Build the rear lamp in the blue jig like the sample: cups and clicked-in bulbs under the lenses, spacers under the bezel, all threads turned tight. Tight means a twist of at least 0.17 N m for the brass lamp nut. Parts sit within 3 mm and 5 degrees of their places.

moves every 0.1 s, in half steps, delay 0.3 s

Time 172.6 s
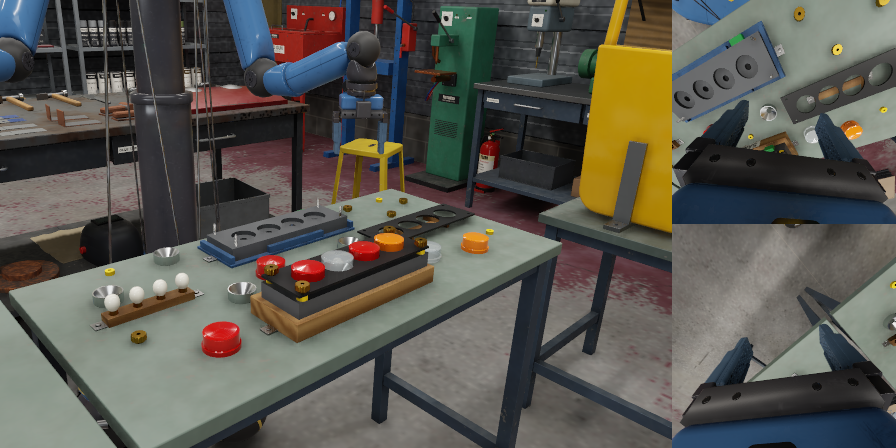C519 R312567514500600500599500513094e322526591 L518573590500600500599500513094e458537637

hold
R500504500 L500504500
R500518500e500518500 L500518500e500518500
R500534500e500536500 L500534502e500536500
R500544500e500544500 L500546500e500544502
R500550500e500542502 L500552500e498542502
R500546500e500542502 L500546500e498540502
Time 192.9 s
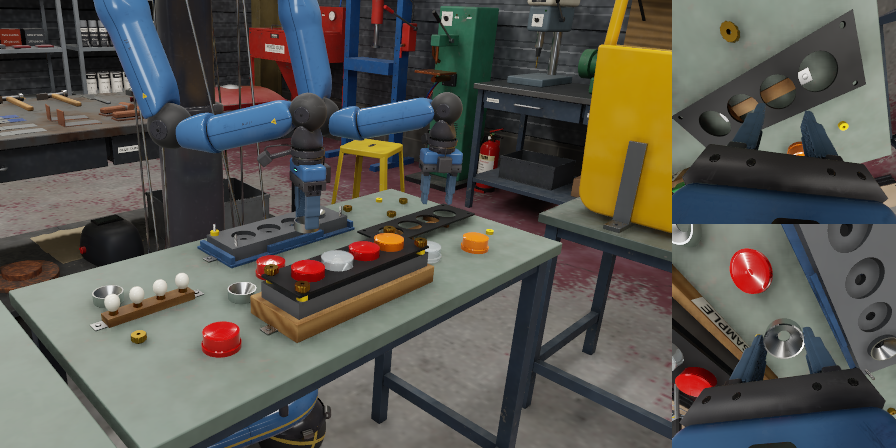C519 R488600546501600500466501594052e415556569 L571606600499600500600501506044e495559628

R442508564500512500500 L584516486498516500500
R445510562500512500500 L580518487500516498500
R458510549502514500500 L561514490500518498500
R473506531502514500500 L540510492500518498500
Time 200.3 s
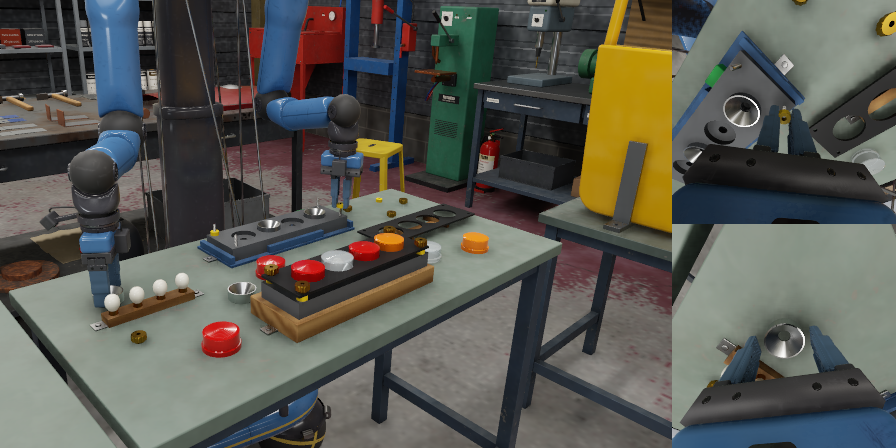C519 R401620494500600500487500599063e387560573 L508608594500600500598500479017e461556657

R500500500500500500493
R500500500500500500504
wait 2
L500516500
L500532500
L500526500
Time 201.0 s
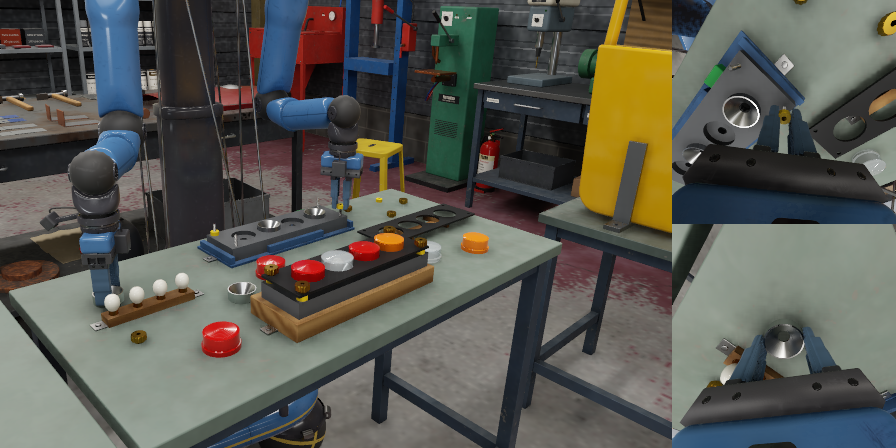C519 R401620494500600500487500599052e387560573 L508608594500600500598500479017e461556657

L500514500500500500510
L500506500500500500509
hold
hold
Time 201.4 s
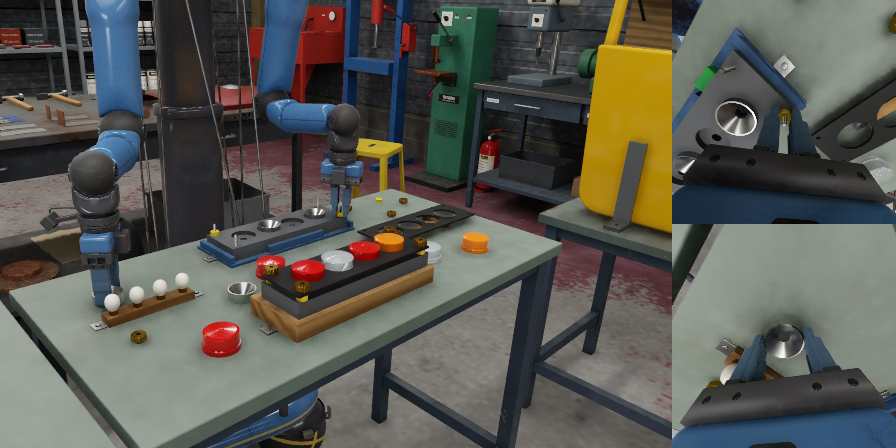C519 R401620494500600500487500599052e387560573 L509613594500600500598500479017e461556658

hold
hold
R500498500 L500496500
R502484502 L500484500
R505466507 L500468498
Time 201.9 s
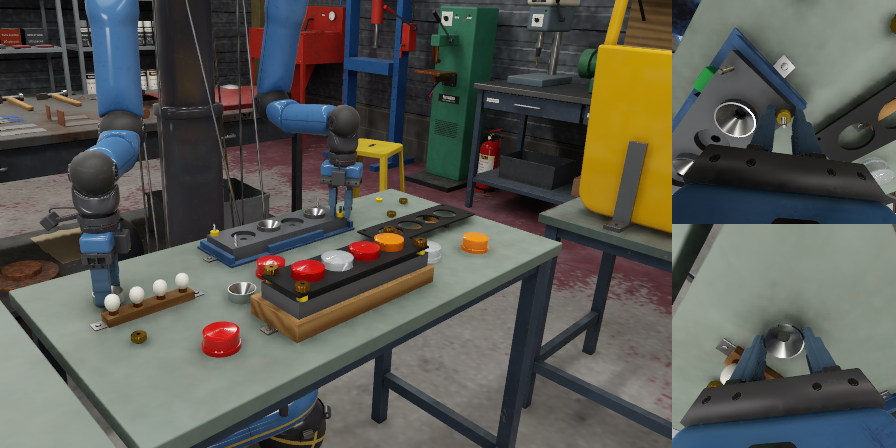C519 R401620494500600500487500599052e387560573 L509614594500600500598500479026e461556658

R520450524 L499452484500490500500
R538442544 L496448467500480500506
R553454563 L494468446500476500500
R564472576 L496492428500474500500
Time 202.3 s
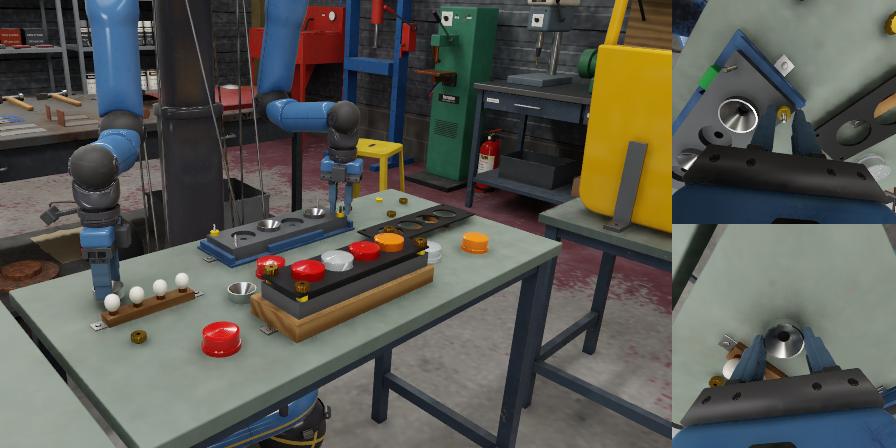C519 R401616495500600500487500599052e387560574 L509610593500600500598500479026e461556657

R569482583 L496504420500474500500
R569486583 L494506419500476502500
R567488583 L492508419500476502500
R567488583 L493510421500474500500
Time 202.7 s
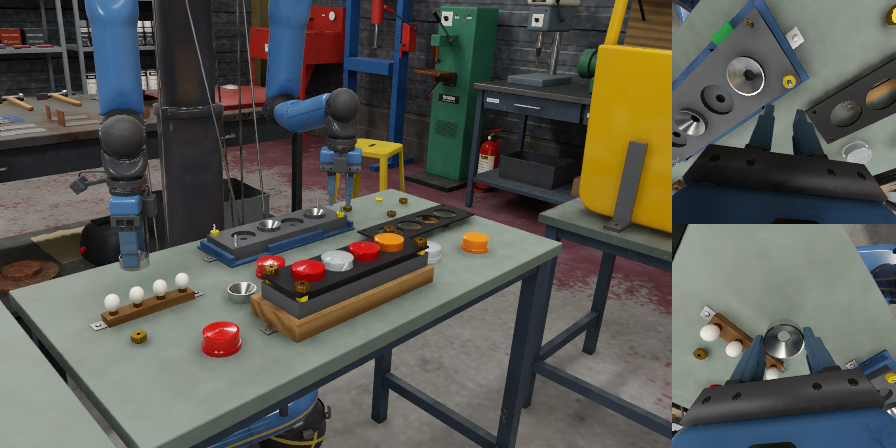C519 R412606508500600500487500599052e385560582 L508603582500600500600500497032e469559650

R569488583 L493512421500474500500
R571490583 L493512421498476500500
R571492585 L493514421498476500500
R569496583 L495516422500476502500
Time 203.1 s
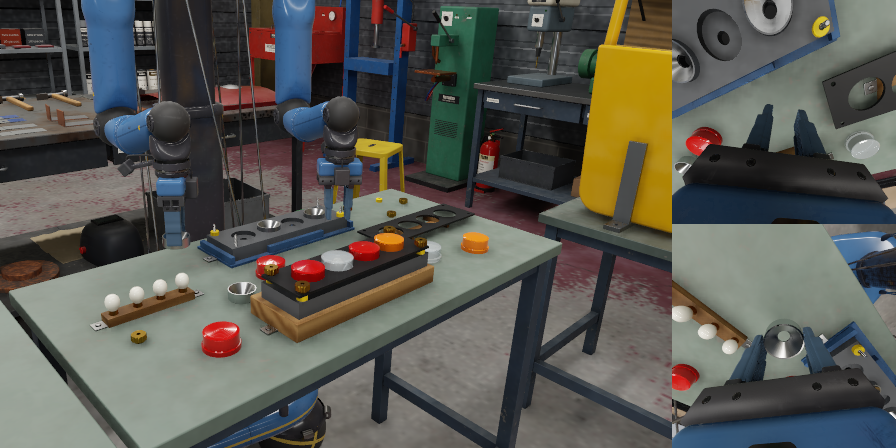C519 R427603527499600500487500599052e378560588 L506605564500600501599500516032e477561637

R566504580 L495516422500476502500
R562510576 L494516425498474500500
R548510556 L493514442498474500500
R529508536 L496510460498478500500
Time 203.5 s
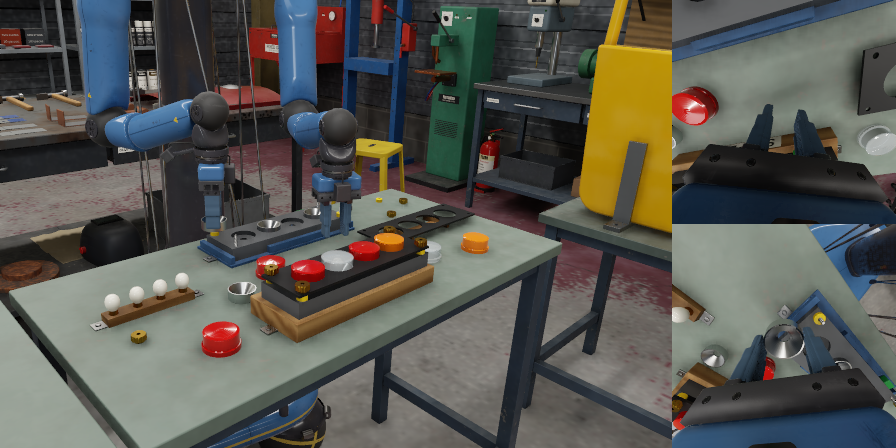C519 R441601543500600499487500599052e375560584 L505608548500600501595500533032e482560622

R515504517 L498504481498486500500
L499500496500496500500
R500500502500502500500
hold
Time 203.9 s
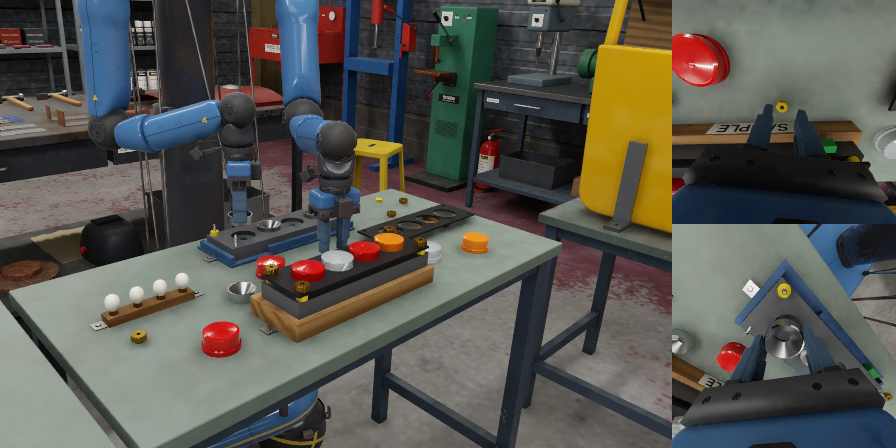C519 R453603557500600500487500599052e378560581 L504612533500600500585500552032e484557610

R500500500
hold
hold
R502512500 L502520500
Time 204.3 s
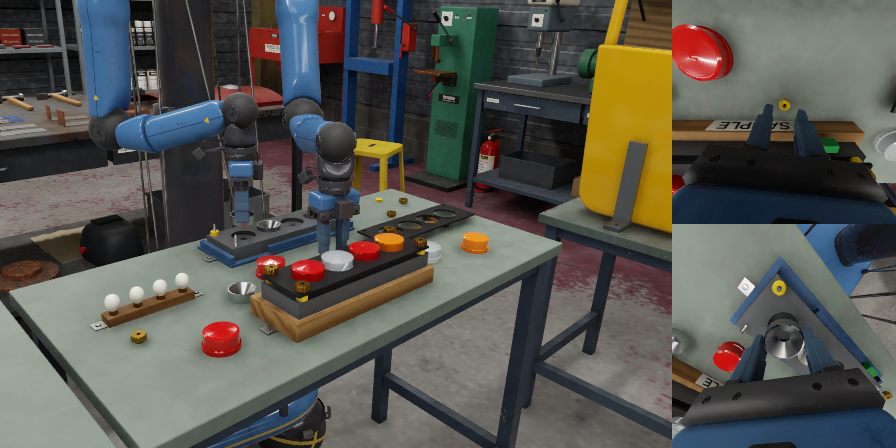C519 R454603558500600500488500599052e379560580 L503612532500600500584500554032e484557609

R502526500 L502538500
R500530500 L502542500
R500528498 L500534500
R500522500 L500522500
R500514500 L500512500500500500480
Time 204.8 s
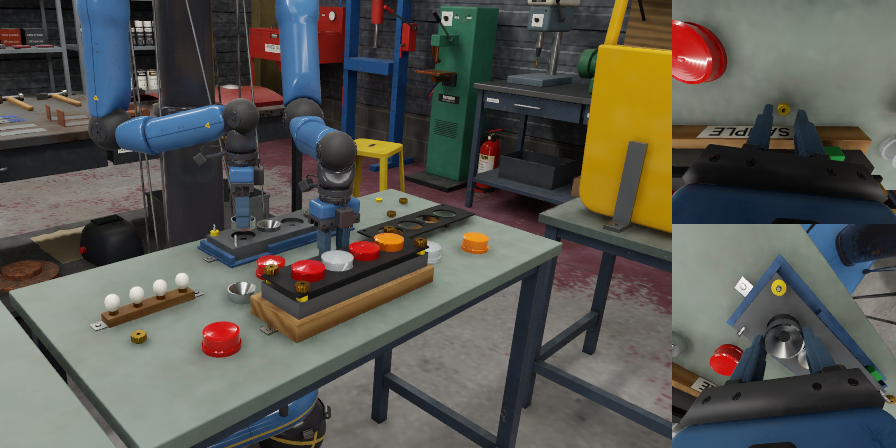C519 R454607558500600500488500599052e379560580 L504617532500600500584500553032e484557609

R500514500 L500506500
R500514500
R500508502
R500502500
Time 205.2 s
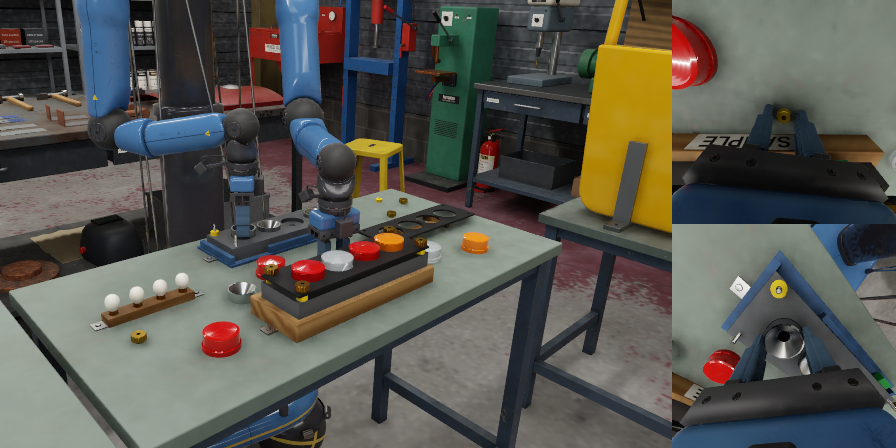C519 R454611558500600500487500599052e378560581 L504622532500600500584500553032e484557609

R500500500
L500500500500500500493
L500500500500500500504
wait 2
R500500500500500500511
hold
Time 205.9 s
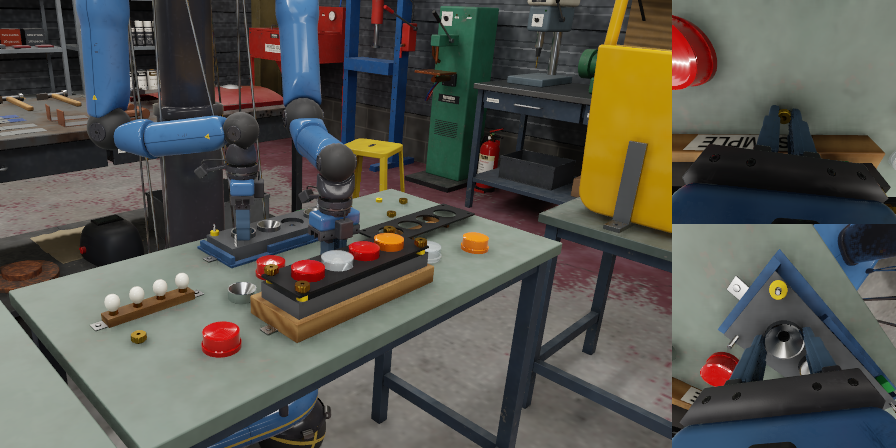C519 R454613558500600500488500599052e378560581 L504622532500600500584500554017e484557609

hold
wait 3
R500490500
R500476500
R494462487
